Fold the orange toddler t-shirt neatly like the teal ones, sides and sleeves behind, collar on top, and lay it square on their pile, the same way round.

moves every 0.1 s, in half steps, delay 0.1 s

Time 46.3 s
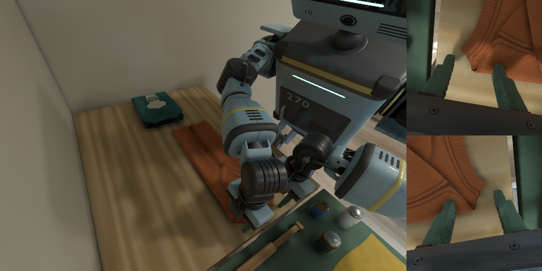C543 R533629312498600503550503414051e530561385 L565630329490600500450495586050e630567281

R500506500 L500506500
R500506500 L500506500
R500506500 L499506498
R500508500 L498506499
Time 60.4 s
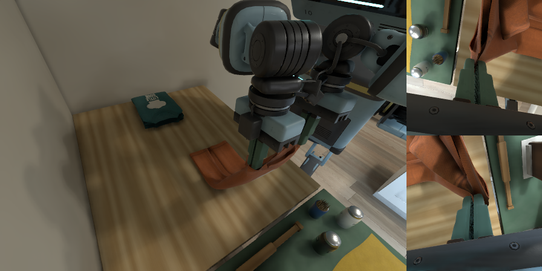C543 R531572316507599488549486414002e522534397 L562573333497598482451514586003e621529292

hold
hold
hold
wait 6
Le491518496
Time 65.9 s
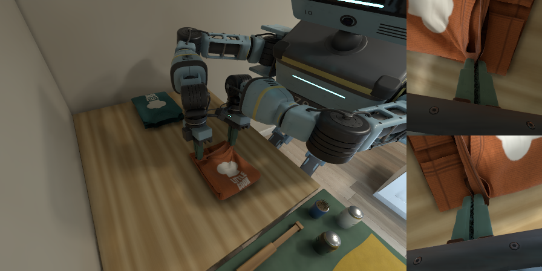C543 R505623361513597478548475416002e492559449 L536623379502596472452526584003e579564331

R494512510 L503512503
R493516512 L499514504
R493514512500500500510 L499514504501500502510
R494510510501500502500 L499510504502500501509
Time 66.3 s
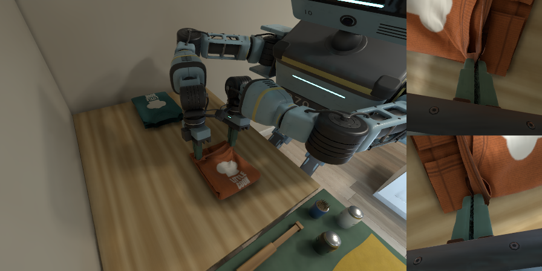C543 R504625363513596477547473416002e491560451 L536625380502596472452526584003e579565331

R495504505503500503515 L497504503502500501509
R498500507505500505500 L495500505505500503500
R496498509507500504500 L494498510507500504508
R493496512510500506500 L493496512510500506500
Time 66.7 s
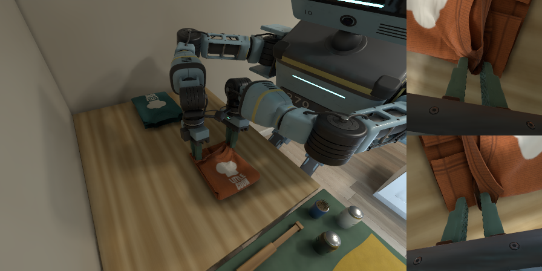C543 R503626365511597479547476415019e491560452 L536627381500597474452523585019e579566331

R490496515512500507500 L490496517512500507500
R488494518514500506500e502478491 L489496520515500508500
R487494520515500508500e502480491 L489494520515500508500
R487490520513500509500e502484491 L489492520513500509500
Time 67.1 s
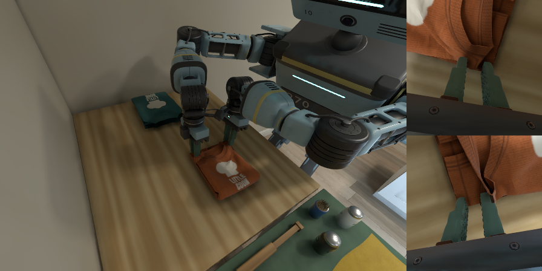C543 R501625368507599488548486414019e492557450 L534626385495598483451513586020e580567330

R489490520512500507505 L489488520512500507504
R490482515510500506500 L490482515510500506500
R495478512510500506516 L493476510509500504519
R499470504 L499470502505500503500
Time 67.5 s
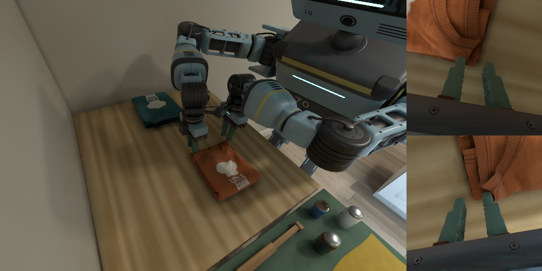C543 R499622373502600497549496413024e492554449 L531623389490599492451502587024e580568328

R501466498502500499517 L503466497501500502516
R506468490497500497500 L506468490498500499500
R510472483493500498508 L508474485495500495508
R511480480493500496500 L511480480493500496500
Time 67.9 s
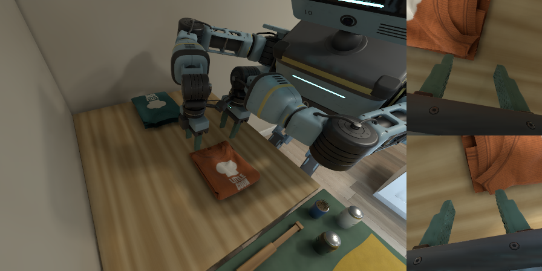C543 R499616372501600498549498413055e492551448 L532616388489599493451500587055e580565327

R511488480493500496500 L511488480493500496500
R505496488495500497500 L507496488495500497500
hold
R500500500
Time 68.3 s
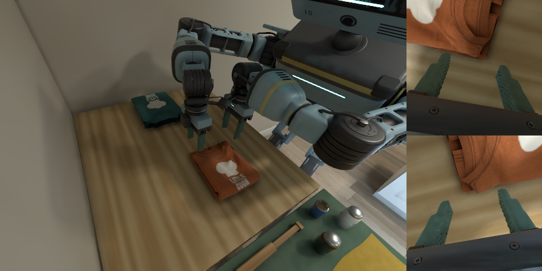C543 R501612369503600493549493413062e492550448 L534613384492599489451506587062e581563326

hold
R502502499 L500500500500500500497
R503508495 L501506496
R506516490501500498500 L502514491499500498500
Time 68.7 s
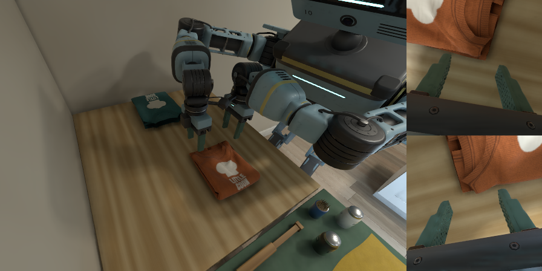C543 R502613368504600493549492413062e492551448 L534613384492599489451506587059e581563326

R508522485503500497500 L501522487501500498500e506506490
R510526483503500497500 L501528487501500498500
R510530485503500497500 L503532487501502496500
R509534487503500497500 L503532487
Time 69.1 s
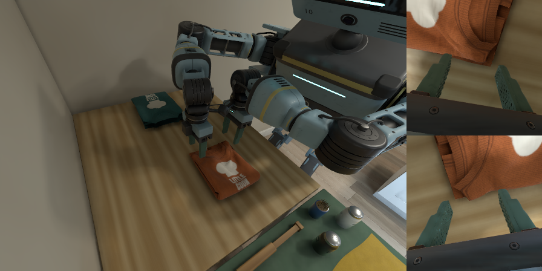C543 R503618365506600495548493413062e493552444 L534619382494599489451507587059e582564324

R506532490503500497500 L502530491503500497500
R505528495 L503528495503500497500
R503522497501500498500 L501522498501500498500
R502516499501500498500 L500516500
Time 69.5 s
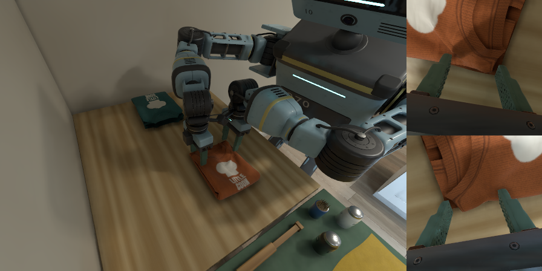C543 R505625363508600498548494413062e493556440 L535625380496599491452507587059e583568323

L500508500
hold
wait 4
R502502499 L500502500
R502504499 L500504500
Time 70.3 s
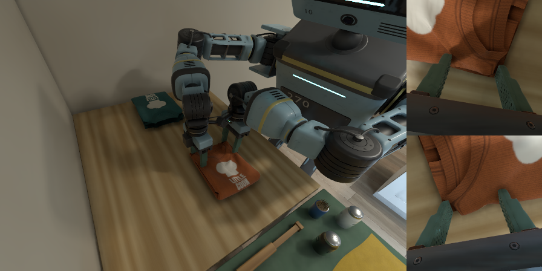C543 R505626363509600498548494413062e493557439 L535627380497600491452507587059e583570323

R500508500 L500506500
R500508500499500498497 L500506500
R502508499 L500508500
R502508499500500500500 L500508500
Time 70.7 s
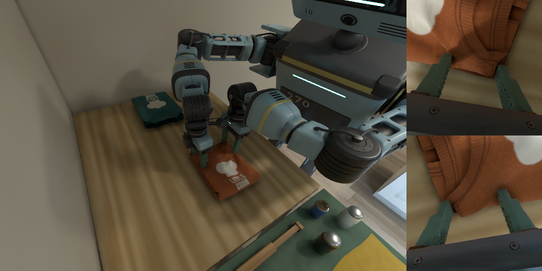C543 R505627363509600498548494413059e493558439 L535628380497599491452507587059e583570323

R500508500 L500506500
R500506500 L500506500
R500506500 L500506500
R500508500 L499508498
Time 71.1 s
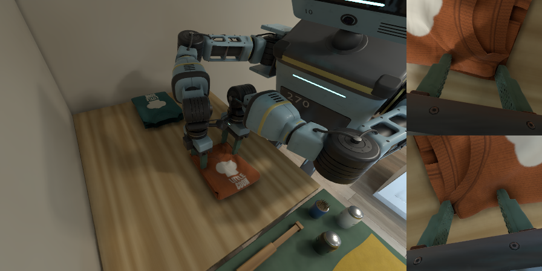C543 R505629363509600498548494413059e493559439 L535629380497599491452507587059e583571323

R500508500 L499508498
R500508500 L500506500
L500506500
L499506498
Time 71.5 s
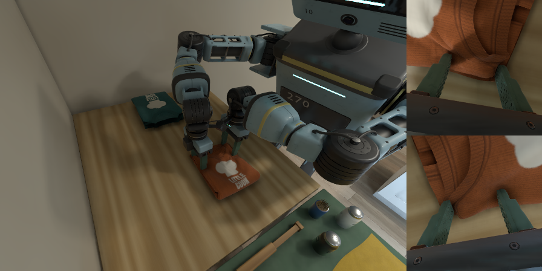C543 R505630363509600498548494413059e493560438 L535631380497600491452507587059e583572323

R500506500 L499506498
hold
hold
R501508502 L499506498
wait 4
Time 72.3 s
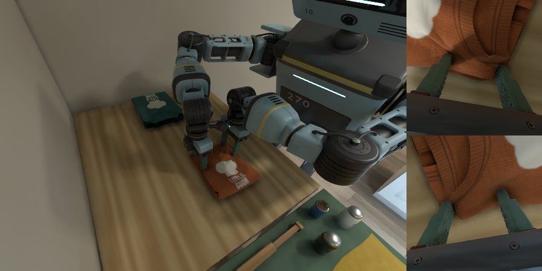C543 R505630363509600498548494413059e493560438 L535631380496600491452506587059e583572323

R498506501500500500490 L499506498499500498490
R498508501500500500490 L499506498499500498490
hold
R501506502502500499503 L499506498500500500503
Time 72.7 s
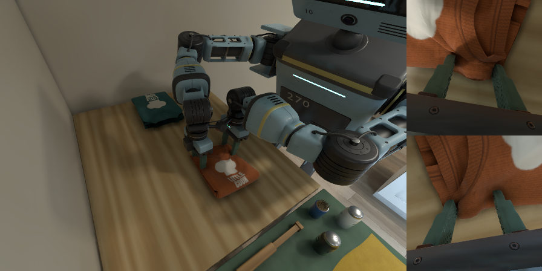C543 R505630363509600498548494413049e493560439 L535631380497600491452506587049e583572323

R500506500502500499495 L499506498500500500494
R500508500 L499506498500500500490
hold
hold
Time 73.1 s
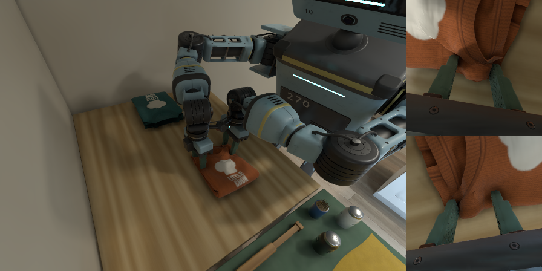C543 R505630363509600498548494413044e493560438 L535631380496600491452506587043e583573323

R499508502500500500491 L499508498499500498494
hold
R499508502500500500493 L500506500500500500492
hold
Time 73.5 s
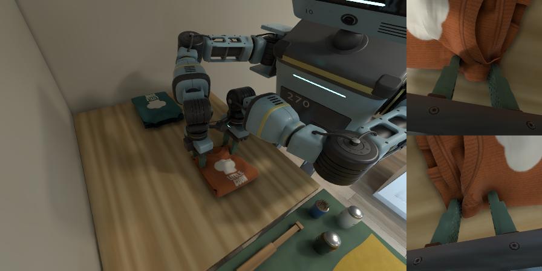C543 R505630363509600497549493413030e493560438 L535631379497600491452506587031e583573323

R499508502502500499492 L499508498499500498492
hold
R499510502502500499490 L500506500500500500490
R499510502502500501490 L500506500500500500490
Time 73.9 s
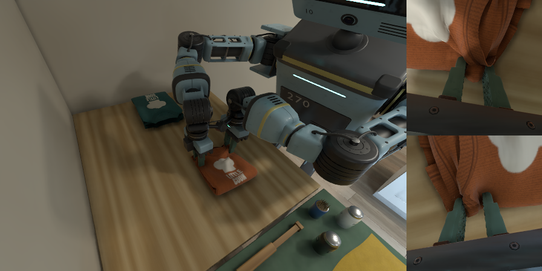C543 R506630363509600497549493413017e493560438 L535631379497600491452507587016e583572323

R497510503502500501492 L500508500500500500493
R497510503502500499492 L500508500500500500493
R497508503500502500495 L500506500502500499495
R497508503501502502495 L500506500501500498495
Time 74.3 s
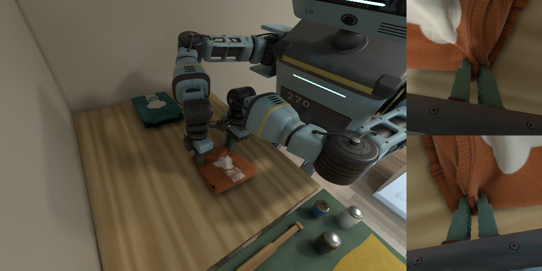C543 R506630363510600498549493413010e493560438 L535631380496599490452507587009e583572323

R499510502502500501495 L500508500499500498495
R499508502502500499495
hold
hold
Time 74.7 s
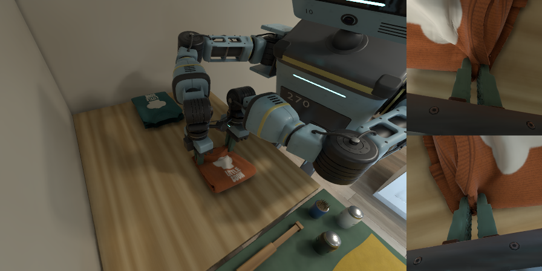C543 R506630363509600497548493413009e493560438 L535631380497599490452507587009e583572323

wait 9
R498502501502498501500 L499500498502498499500
R498496501 L501494496
R499488498502498501500 L501486496502498499500
R501480496 L503478497
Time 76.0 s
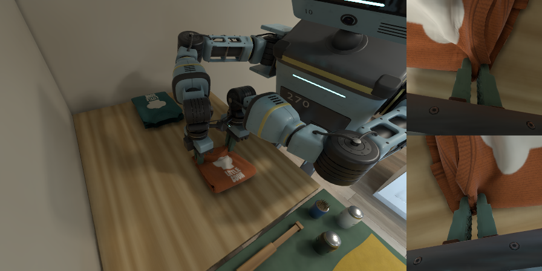C543 R505629363509600499549494413009e493560438 L535630379497600491451506587009e583572323

R503474495 L503474495502500499500
R503472495502500501500 L503472495502500501500
R502470493 L503470495502500501500
R502470493 L503472495
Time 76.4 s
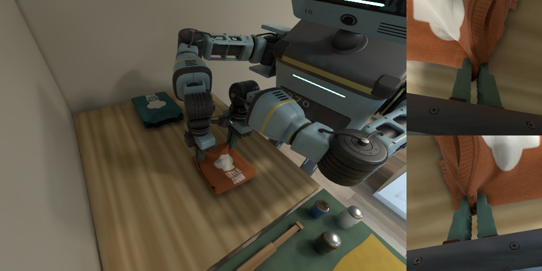C543 R506623362508600500550496413009e494557437 L535624378497600492451505587009e584570321

R501474496501500502500 L503474495502500501500
R501476498502500501500 L503476495
R503480497 L503480495
R501486496 L501486498
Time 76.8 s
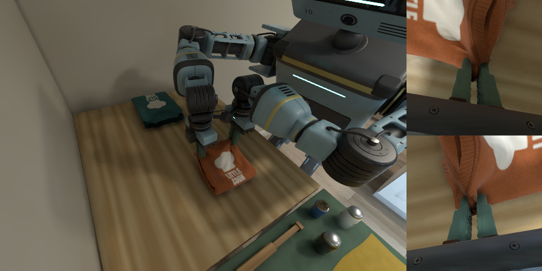C543 R507617361508600501550497413009e494554436 L536618377496600494451504587009e585567319

R499492498 L500492500
hold
hold
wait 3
R505492495 L503492497502500501500
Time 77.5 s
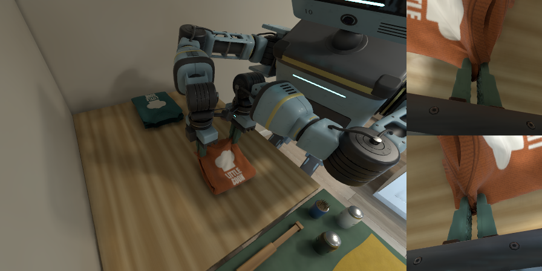C543 R507616360508600501550497413009e494553435 L536617377496600493451504587009e585566318

R509484489 L506484492
R510480485501502502500 L509480487
R508480485 L508480485
R508478485 L508478485
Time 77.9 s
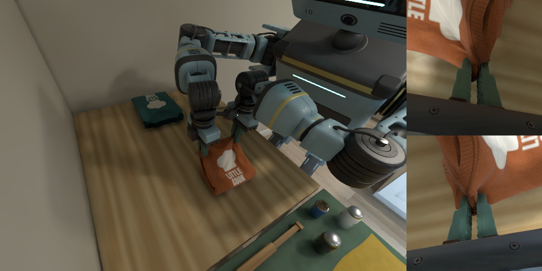C543 R508613358507600501549497413009e495552433 L537614375495600494451503587009e586565316

R508478485 L508478485
R508476485 L510476483
R510476483 L510476483
R509474481502500501500 L510474483502500501500e512482482
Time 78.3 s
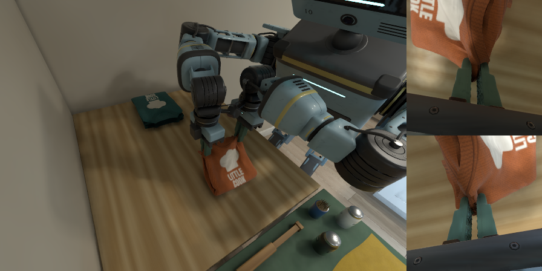C543 R510608355507600501549497413009e496550430 L539609372496600495451503587009e588563313

R509474481e511482480 L509474481
R509474481e511482480 L509474481
R509472481e511484480 L509472481
R509472481e512482482 L511472480500502500500
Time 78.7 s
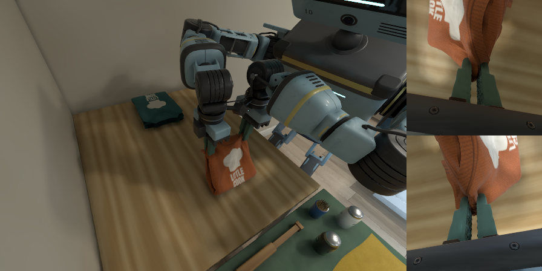C543 R512602351506600502549499413009e499546426 L541603368495600496451501587009e591559309

R509468481501502502500e513480480 L510468476
R509468479502504501500 L510468476502504501500e519472480
R509468479502506499500 L509466475502506501500e525462477
R506466478500508500500 L511466472502506499500e522466481
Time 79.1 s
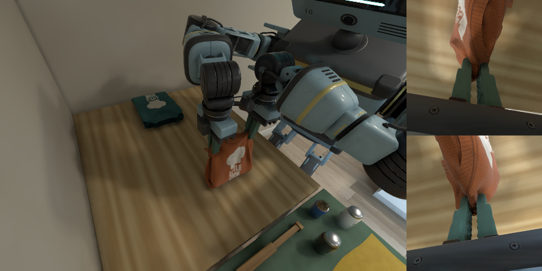C543 R514595347506600503548500412009e501543421 L543597363494600496452501588009e595555305

R505466480501508502500 L511466472502506499500
R503468481501508502500 L508468471501508502500
R503472481502510499500 L508472471500510500500
R501476483502512499500 L506476471500512500500
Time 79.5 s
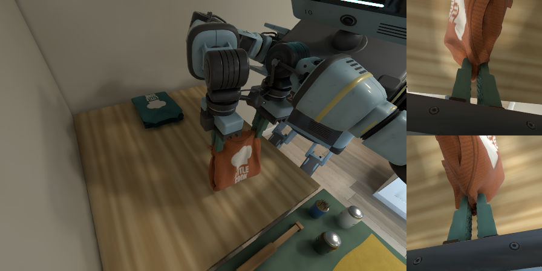C543 R515588342506600503543500410009e505539416 L546589356494600497457500590009e600549301

R498478486500514500500e509494493 L505478472500514500500e521478486
R497480488498518501500e509488493 L504480470500518500500e525464485
R493482490498522501500 L502480468498522501500
R492482492498524501500 L499482465498526501500
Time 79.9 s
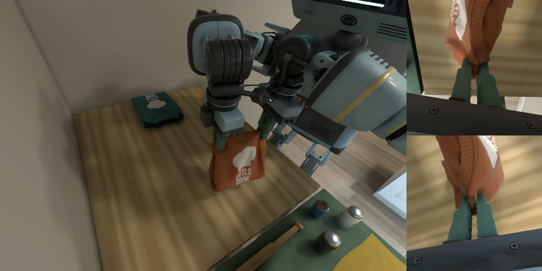C543 R515583339507600502533500406008e507537413 L547584350494600498467500594009e604545298

R490484494498528499500 L496484464498528499500
R488486495496530499500 L495486460496530499500
R489486497496530499500 L496488462496530499500
R491488496496532501500 L493488460496532501500e518486491
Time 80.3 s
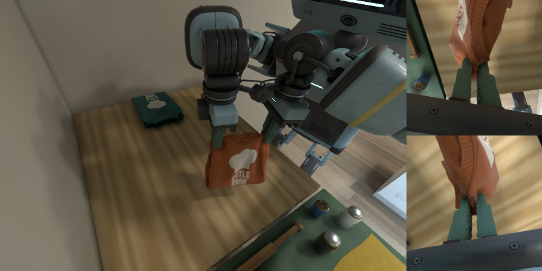C543 R513579337507600499513498401008e508535414 L546580342494600497487502599009e608544295

R491490496496532501500 L491490461496532501500e521476492
R493492498496532499500 L489492461494532502500e513480496
R493494498494532500500 L490494463494532500500
R493496498494532502500 L487494462494532500500
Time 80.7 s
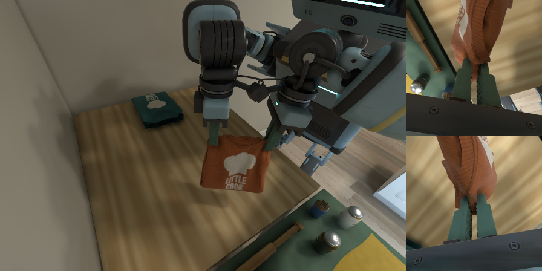C543 R511577337506600494489495401008e507534416 L544578333492600495510505599009e611541294

R495496497494534502500 L485496463492534502500
R495494497492534502500 L485496461490534503500
R496494499490534503500 L483496461490536503500
R498496501490534503500 L482496464493536504500
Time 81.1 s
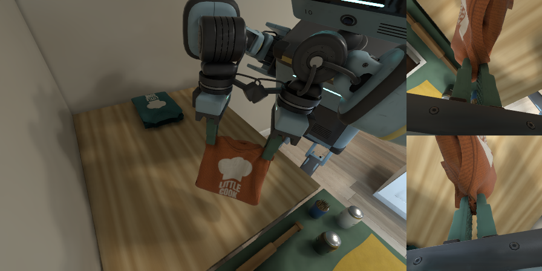C543 R510576336503599488465490407008e506532419 L541577324490599492535511593009e613541293

R498496499490534503500 L480496464493534504500
R499496496493534504500e503482512 L478496465491534505500
R499498496493534504500 L476498465491534507500
R501498496491532505500 L478498467491532507500
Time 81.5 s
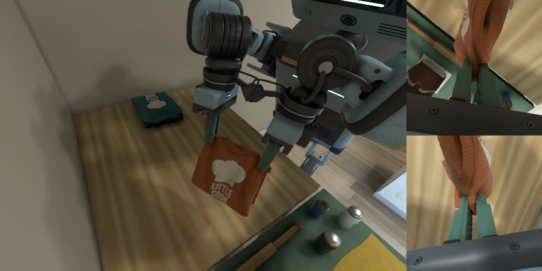C543 R509575336496598481443482420008e506529422 L537576316485598489557517580008e613542292

R500498494491530507500 L477498469491530507500e507500496
R500500492493528506500 L475500470491528507500e502496499
R502500491495528505500 L477500471493528506500
R502500491493528506500 L477500471493528506500
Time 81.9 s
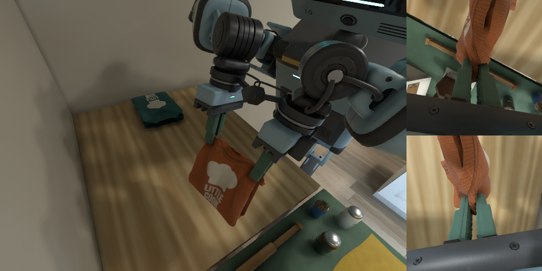C543 R509575334487597477427475436008e507527422 L531576309478597487573525564008e614542291

R503498489494526508500 L475498472494526508500
R501500489496524507500 L476500473494526508500
R501500489495524505500 L477500475494526508500
R501500489494524508500 L477500475496524507500
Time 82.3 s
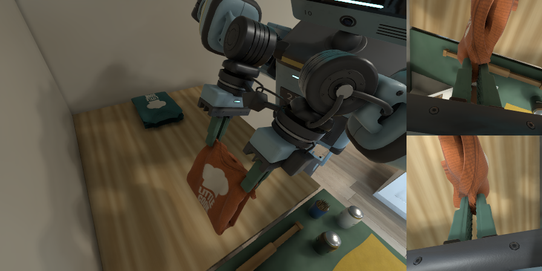C543 R510575332478595477417469453008e509524420 L526576303471595488583531547008e614544291

R501500489494524508500 L477500477496522507500
R501500487496522507500 L478500479496522507500
R501500487496522507500e521486480 L478500479496522507500
R501500487496520507500 L478500479496520507500
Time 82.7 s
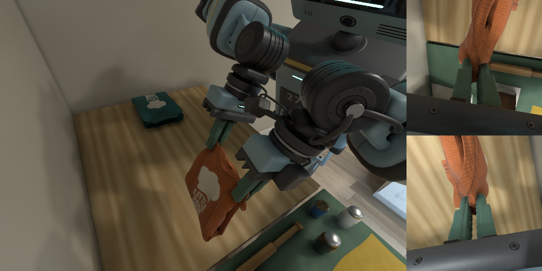C543 R510575330469593478412463469008e512523416 L521576298465593491588536531008e614546290

R501498487496518507500 L478500481496520509500
R501500487498518507500 L479500483496520509500
R501500487498518507500 L481500483496518507500
R501500487498518507500 L481498483498516507500
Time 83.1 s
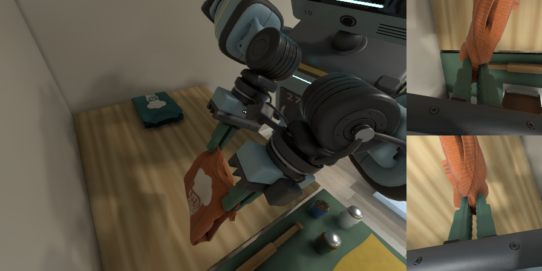C543 R510575327461590481411458483007e517521412 L516576294458591494589542517008e613548290

R500500485498516509500 L481500484498516509500
R501500487498516509500 L482500486498516509500
R499500488498516507500 L484500486498514507500
R499500488498514507500 L482500488498514507500
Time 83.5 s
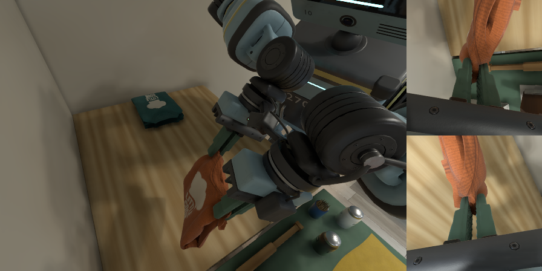C543 R510575324454588485412453495007e521521407 L512576290453588499588547505008e612550291

R499500488498512507500 L484500488498514507500
R501500487498512507500 L486500487498512507500
R501500489500512506500 L487500489500510506500
R499500490500510506500 L485500490500510506500
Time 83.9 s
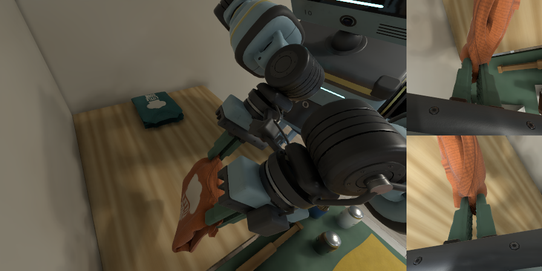C543 R510575321449585489414449504007e525521402 L509576288449586502586551496008e611552291

R499500490499510504500 L487500491500510506500
L493500496
hold
L500498500498502501500
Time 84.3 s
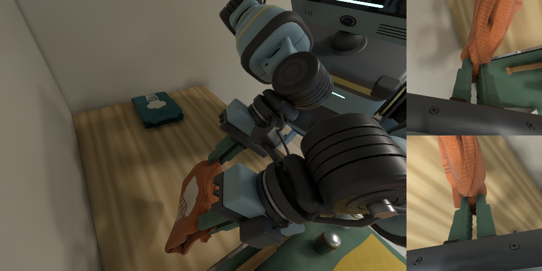C543 R510575319445583492416446509007e528522399 L506576286446584506584554491008e609553292

hold
hold
hold
hold
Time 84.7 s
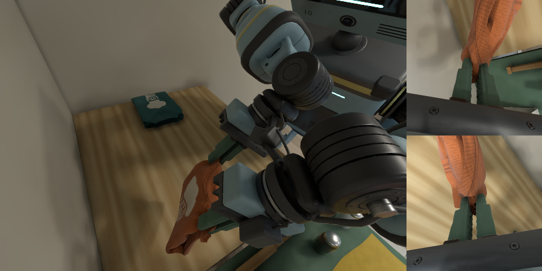C543 R510575319445583492416446509007e528522399 L506576286446584506584554490008e609553292

hold
hold
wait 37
B500499496
B499497488
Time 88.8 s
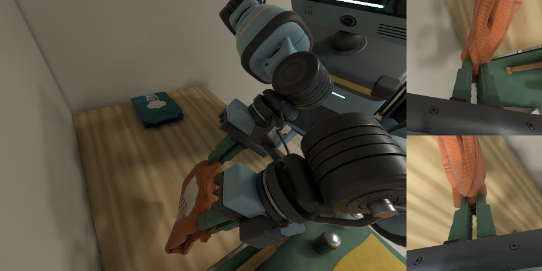C543 R510575319445583492416446509007e528522399 L506576286446584506584554490008e609553292

B498495476
B498493465
B497490455
B497488447
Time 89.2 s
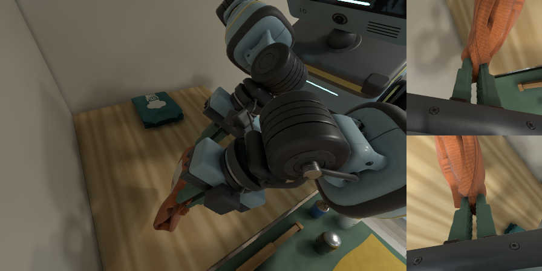C543 R501575332445583497417446516007e526522407 L494576299447584510582554483008e600553296

B496487439
B495486432
B495484428
B495483425
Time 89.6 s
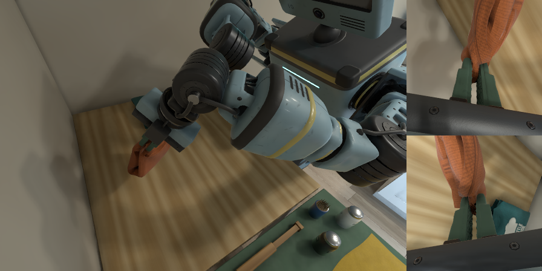C543 R484575365445583508422446532007e524522432 L471576334450584520578554468008e575553309

B494483423
B494484423
R502498499 B494484424
B495485428
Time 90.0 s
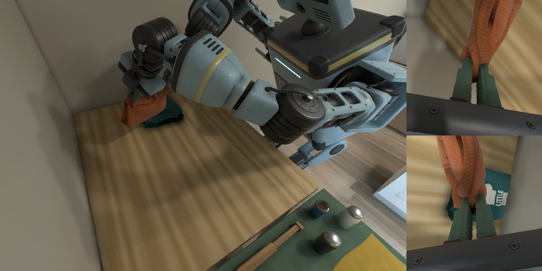C543 R472575408449584520432446550007e527522464 L453576381456584532568554450008e548553332

B496486434
B496487440
B496489448
B497491456
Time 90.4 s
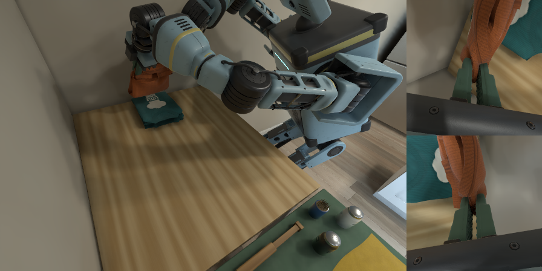C543 R471575445454584530443446562007e536522491 L446576423463584539557554438008e530553357

B498493467
B499495478
B499497489
hold
